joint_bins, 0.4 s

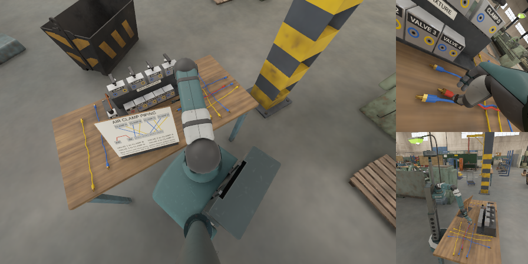R joints 41 78 82 -17 5, 535 -384 871, 3 4 -100, 71 -70 0, 20, tips 15 29 124, 21 65 125, 4 64 125. Torso joints 880. Base. Head -51 63. Camera -21 124 1811, 28 -35 -89, -78 -62 0

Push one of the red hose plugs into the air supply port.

127 140 115 129 129 7 129 139 124 128 121 126 128 123 126 128 128 128 128 128 128
